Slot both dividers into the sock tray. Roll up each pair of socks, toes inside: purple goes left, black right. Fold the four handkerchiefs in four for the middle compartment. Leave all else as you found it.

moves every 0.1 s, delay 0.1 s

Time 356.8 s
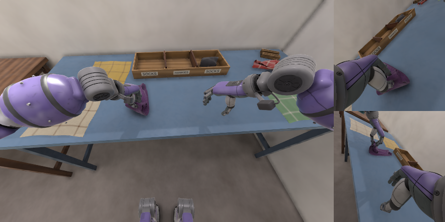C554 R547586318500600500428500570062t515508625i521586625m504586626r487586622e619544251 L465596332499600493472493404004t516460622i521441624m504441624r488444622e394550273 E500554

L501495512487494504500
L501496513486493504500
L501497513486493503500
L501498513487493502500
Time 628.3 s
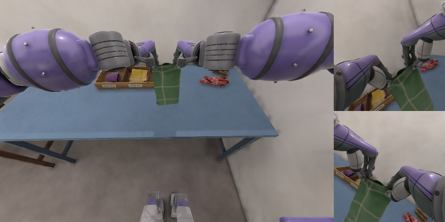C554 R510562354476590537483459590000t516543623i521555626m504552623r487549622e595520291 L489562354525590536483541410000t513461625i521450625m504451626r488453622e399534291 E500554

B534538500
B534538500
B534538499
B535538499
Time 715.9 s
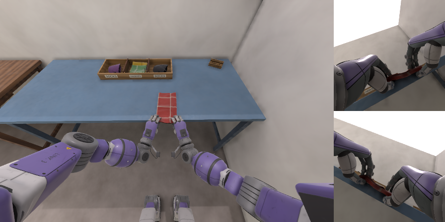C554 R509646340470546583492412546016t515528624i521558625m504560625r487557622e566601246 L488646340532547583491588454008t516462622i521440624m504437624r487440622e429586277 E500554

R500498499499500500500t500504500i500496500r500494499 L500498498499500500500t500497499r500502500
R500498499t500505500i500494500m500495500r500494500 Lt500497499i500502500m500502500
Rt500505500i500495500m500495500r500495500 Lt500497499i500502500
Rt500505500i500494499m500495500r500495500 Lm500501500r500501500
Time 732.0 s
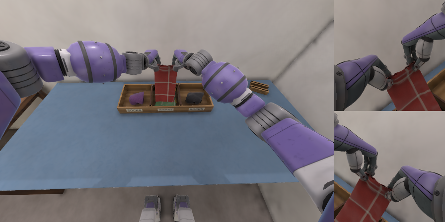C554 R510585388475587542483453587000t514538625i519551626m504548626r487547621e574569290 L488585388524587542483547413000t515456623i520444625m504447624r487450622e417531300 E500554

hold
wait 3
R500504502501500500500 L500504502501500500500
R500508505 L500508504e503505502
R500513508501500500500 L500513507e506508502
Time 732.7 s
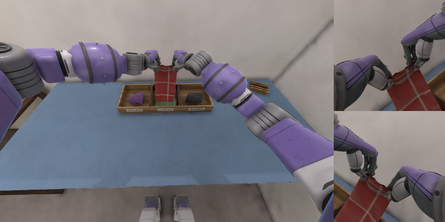C554 R510586389475587543483453586000t514538625i519551626m504548626r487547621e573569290 L488586389524587543483547414000t515456623i520444625m504447624r487450622e418532301 E500554

R500515509 L499514509501500500500e507512502
R499516509502500500500 L499516509502499499500e507514501
R499518508 L499519508e507517501
R500516507502500500500 L500516507502500500500e507516500
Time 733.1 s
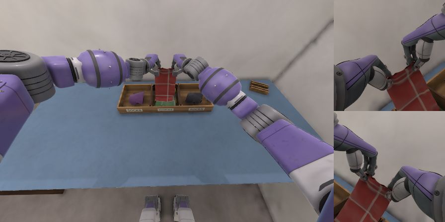C554 R509593392475586545483451585000t514538625i519551626m504548626r487547621e570571290 L488593392524586545484549414000t515456623i520444625m504447624r487450622e421538301 E500554

R500517507502500500500 L500517506
R500518507502500500500 L500517506502500500500
R499518506502500500500 L499518506502500500500
R499516506 L499517506502500500500
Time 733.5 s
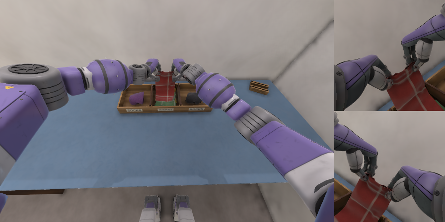C554 R509600395475585547483449584000t514538625i519551626m504548626r487547621e567572290 L488600395524585547484551415000t515456623i520444625m504447624r487450622e423544301 E500554

R499514505502500500500 L499515505502500500500
R500511504 L499512504
R500508503 L500508503501500500500
R500504501 L500503502
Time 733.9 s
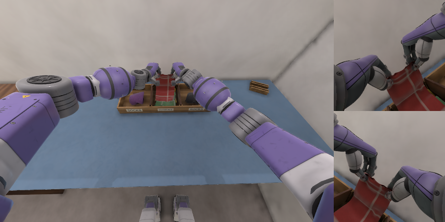C554 R509606398475584549483447583000t514538625i519551626m504548626r487547621e563574290 L487606398524584549484553417000t515456623i520444625m504447624r487450622e427551300 E500554

L500502500
hold
hold
R500505499 L500504498
R500510498499501500500 L499510497499500500500
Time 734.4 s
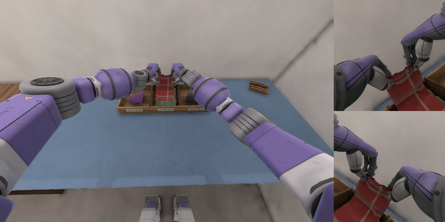C554 R509606398475584549483447583000t514538625i519551626m504548626r487547621e563574290 L487607398524584549484553417000t515456623i520444625m504447624r487450622e427552300 E500554

R499516496 L499516496
R498518494498500500500 L499518494498500500500
R499520492497500500500 L498519492e501506498
R499520492 L498519492498500500500e501506498
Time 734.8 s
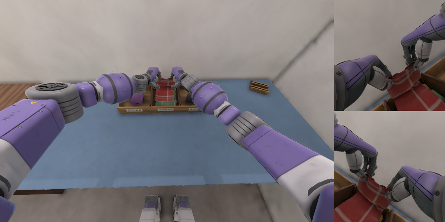C554 R508614395476585547483449584000t514538625i519551626m504548626r487547621e561577287 L487614395524585547484551416000t515456623i520444625m504447624r487450622e428556299 E500554

R499519491498500500500 L499519491497500500500e500508497
R499518489497500500500 L500518489497500500500
R500517489497500500500 L500518488497500500500
R500518488497500500500 L500518489497500500500
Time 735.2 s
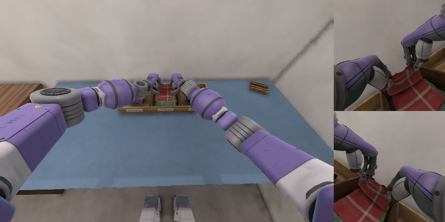C554 R508621391476587544483452586000t514538625i519551626m504548626r487547621e560580285 L487621391524586544483548414000t515456623i520444625m504447624r487450622e428559297 E500554

R500519490497500500500 L499518490497500500500
R500519491496500500500 L500519490496500500500
R499518492496500500500 L500518492496500500500
R500516493496500500500 L500517494496500500500
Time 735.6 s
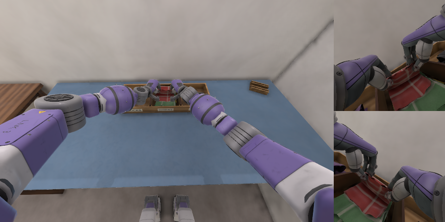C554 R508629387476589539483456588000t514538625i519551626m504548626r487547621e560583283 L487629386524589539484544412000t515456623i520444625m504447624r487450622e428563295 E500554

R500513495497500500500 L499513495497500500500
R500509497498500500500 L500509496498500500500
L500505498
hold
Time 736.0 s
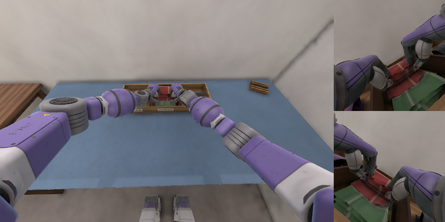C554 R508635384476590535483460590000t514538625i519551626m504548626r487547621e559583282 L486635384525590535484540410000t515456623i520444625m504447624r487450622e429565295 E500554

R500500500
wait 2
R500500500499500500500t502517494i501490496m500497497r500502500 L500499501499500500500t502490496i500510497m501502499r500498500
R500499501498500500500t501509497i502497498m500502498r500505500 Lt501500500i501503499m501498500r500494500
R500498502498500499500t501498499i502506499m500510499r500508500 L499499502498500501500t500508502i501498500m500495501r500492500
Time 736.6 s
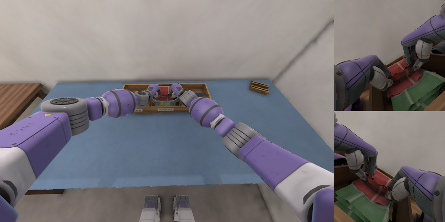C554 R508636384475591535483461591000t514538625i519551626m504548626r487547621e559583282 L486635384524591535484539409000t515456623i520444626m504447624r487450622e429565295 E500554

R500498502497500499500t500501500i501503500m500505500 L499499502497500501500t500508502
R500498501497500500500t500493501i501508500m500509501r500509500 L500498502497500500500t500511501i500494500m500494501r500493500
R500498501497500500500t500496500i500504500m500504500r500506500 L500499501497500500500t500504500i500498500m500498500r500497500
R500497501495500500500t500492500i500507500m500507500r500508500 L500497501495500500500t500505500i500495500m500495500r500494500
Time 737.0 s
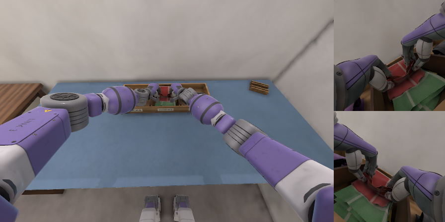C554 R508635384476592530483465592007t515536625i521558625m504558625r487558621e560581285 L486635384524592531484535408011t515466624i521440625m504440625r487440622e430561297 E500554

R500494500493500500500t500498500i500501500m500501500r500502500e506487511 L500494500493500500500t500502500i500498500m500498500r500498500
R500490497490500500500t500495500i500504500m500505500r500505500 L501490498490500500500t500504500i500496500m500496500r500496500
R500486495488500500500t500498500m500502500r500502500 L501486495487500500500t500502500m500498500r500498500
R500481494492500500500t500496500i500504500m500504500r500504500 L500480494t500503500i500497500m500497500r500497500e501461512
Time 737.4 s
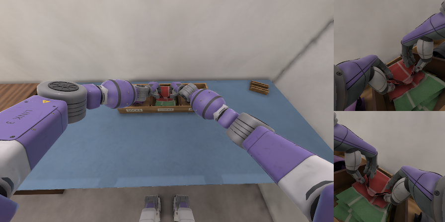C554 R508632384476595522483474595015t515532624i521562625m504562625r487562621e562576288 L486633384524595522483526405017t515469624i521437625m504437625r487437622e432554301 E500554

R501479493 L498479493
R501478492501499500500t500497500i500503500m500503500r500503500 L499479492501500500500t500503500i500498500m500497500r500497500
R502479491503500500500 L499478491503500500500i500498500
R504484486504500500500t500498500i500502500m500502500r500502500 L498483486504500500500t500502500m500498500
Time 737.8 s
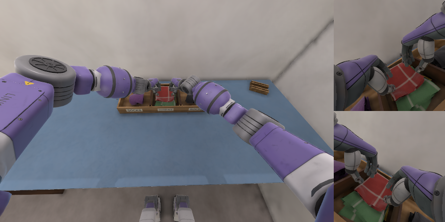C554 R508624381476596516483480597023t515528624i521566625m504566625r487566621e567574289 L486624381524596516484520403023t515472624i521434625m504434625r487434622e429541303 E500554

R505487482505500500500t500498500i500502500m500502500 L496488481505500500500t500502500i500498500r500499500
R506488479505500500500 L495489479505500500500m500499500
R506489479505500500500t500498500r500501500 L496489480505501500500i500498500m500499500r500498500e479499490
R507490479505500500500m500501500 L496490479505501500500m500499500
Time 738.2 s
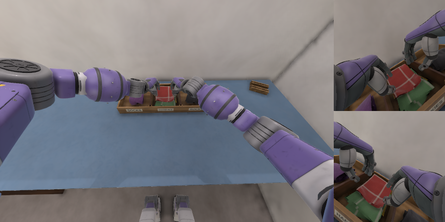C554 R510617374476595522483473595027t515526624i521568625m504568625r487568621e575577283 L485617374524594523484527405027t514474624i521432625m504432625r487432622e418541299 E500554

R507490479505500501500i500501500r500502500e519503484 L496489479505500500500t501502500m500498500
R506490481505499501500 L495490481505500500500m500499500
R505492483504499500500i500501500m500501500 L496491483504500500500m500499500
R504494486503500500500 L497494486503500500500
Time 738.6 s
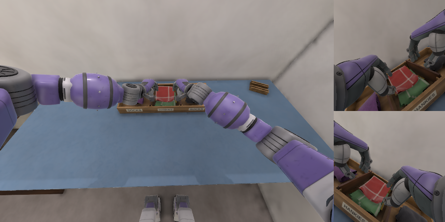C554 R513612365476592530483466592030t514525624i521569625m504569625r487570621e583579276 L483612365524592530483535408030t515476624i521431625m504430625r487430622e409541295 E500554

R503495490502500500500 L498495490502500500500
R502498496
L500500499
hold
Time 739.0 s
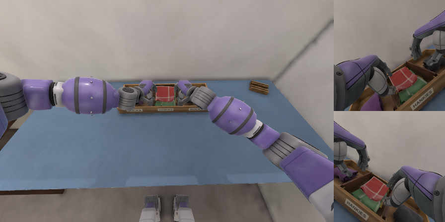C554 R514610361476591533483463591030t514524624i521570625m504570625r487570621e586580272 L482610361523591533483538409031t515476624i521431625m504430625r487430622e406542292 E500554

hold
R499501502t501498500i500502500m500502500r500502500 L500501502t500501500i500498500m500498500r500498500
R499502505499500500500t501497500i500503500m500503500r500503500 L501502505499500500500t500503500i500497500m500497500r500497500
R498503507498500500500t500495500i500504500m500504500r500504500 L501503507498500500500t500504500i500496500m500496500r500496500
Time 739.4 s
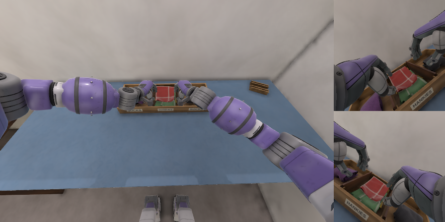C554 R514611361476591533483463591032t515523624i521571625m504571625r487572621e586580273 L482611361524591533483537409032t515477624i521430625m504429625r487429622e406542293 E500554

R498504508497500500500t500497500i500502500m500502500r500502500 L501504509497500500500t500503500m500498500
R498504509497500500500t500495500i500504500m500504500r500504500 L502505509t500505500i500495500m500496500r500495500e508496506
R498504509498500500500t500498500i500502500m500502500r500502500 L502504509498500500500t500502500i500498500m500498500r500498500e508496506
R497504509498500500500t500495500i500505500m500505500r500505500 L502504509497500500500t500505500i500495500m500495500r500495500
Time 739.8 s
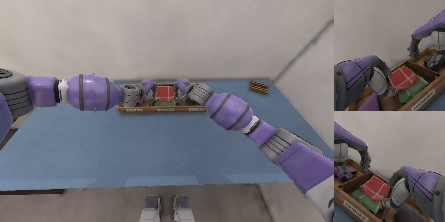C554 R513612365476593529483466593042t515519624i521575625m504575625r487576621e583578276 L482613365524592530483534408042t515482624i521425625m504425625r487424622e410541295 E500554

R498504509497500500500t500498500i500502500m500502500r500502500 L501504509497500500500t500502500i500498500m500498500r500498500
R498504509497500500500t500494500i500506500m500506500r500506500 L502504509497500500500t500506500i500494500m500494500r500494500
R498504509498500500500t500498500i500502500m500502500r501502500 L502504509497500500500t500502500i500498500m500498500r500498500
R498504509498500500500t500493500i500506500m500506500r501506500 L501504510498500500500t500507500i499494500m500494500r500494500
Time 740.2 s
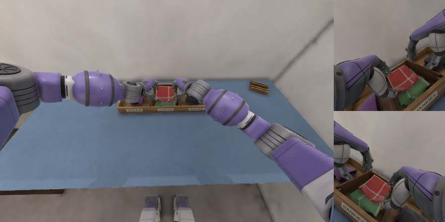C554 R512614369476594525483470594051t515514624i521580625m504580625r487581621e580577279 L483614369524594525483530406051t515486624i522420626m504420625r487419622e413540297 E500554

R498504509497500500500t500498500i500502500m500501500r500502500 L502504509498500500500t500502500i499498500m500499500r500498500
R497504510t500493500i500507500m500506500r500506500 L501504509497500500500t500507500i500494500m500494500r500494500
R498504509498500500500t500498500i500502500m500502500r500502500 L502504509497500499500t500502500i500498500m500498500r500498500
R498504509497500500500t500493500i500506500m500507500r500506500 L502504509498500500500t500507500i500493500m500493500r500493500
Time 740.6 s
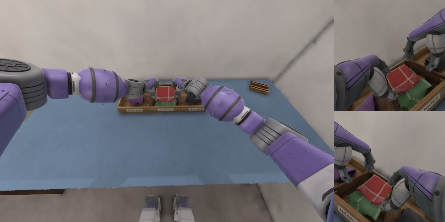C554 R511616372476594522483473595059t515510624i521584625m504584625r488584622e578576282 L484616372524595522483526405059t515490624i521416626m504416625r487416622e416540299 E500554

R498504509497501500500t500498500i500501500m500502500r500502500 L502504508498500500500t500502500i500498500m500498500r500498500
R498504509498501500500t500493500i500507500m501507500r500507500 L501504509497500500500t500507500i500494500m500493500r500494499
R498504509498500500500t500498500i500502500m501502500r500502500 L501504509497500500500t500503500i500498500m500497500r500498499
R498504509497500500500t500493500i500507500m500507500r500507500 L502504509498500500500t500507500i500493500m500493500r500493500
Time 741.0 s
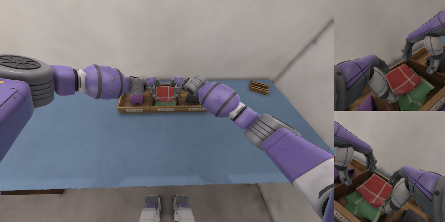C554 R510618376476595518483477596073t515503624i521591626m504591626r488591622e573574286 L485618376524595518483522404073t515497624i521409626m504409626r487409622e422539302 E500554

R498504509497500500500t500497500i500503500m500503500r500503500 L502504509498500500500t500503500i500497500m500497500r500497500
R497504509498500500500t501493500i500507500m500507500r500507500 L501505509497500500500t500506500i500494500m500494500r500494500
R498505508498500500500t501497500i500503500m500503500r500503500 L502504509t500503500i500497500m500497500r500497500
R498505509498500500500t500494500i500505500m500506500r500506500 L502505508498500500500t500506500i500494500m500494500r500494500
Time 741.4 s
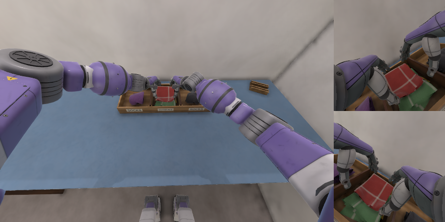C554 R510620380476596515483481597082t515498624i521596626m504596626r488596622e570573289 L485620380525596514483519403083t515502624i521404626m504404626r487404622e426538303 E500554

R499506509498500500500t500497500m500503500r500503500 L501507508497500500500t500503500i500497500m500497500r500497500
R498509510497500500500t500496500i500504500m500504500r500504500 L501509510497500500500t500504500i500497500m500496500r500496500
R499511511t500497499i500503499m500503499r500503500 L501511511498500500500t501503499i500497499m500496499r500496500e521505504
R498513511498500500500m500503499r500503500 L502514511498500500500e524507504
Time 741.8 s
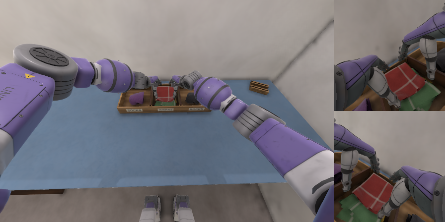C554 R509623384476596511483485597094t515493624i522602625m504601626r487601622e565571292 L486623383525596510483515403094t515507624i521399626m504399626r487399622e434538306 E500554

R499513510498500500500t500498499i500503499m500503500r500503500 L501514510497499500500t500502500m500497500r500497500e529506504
R500512507498500500500t500498500 L501510508t500502500i500497499e523506502
R500508505 L501506506e512509499
R499509503 L502509504e503517497
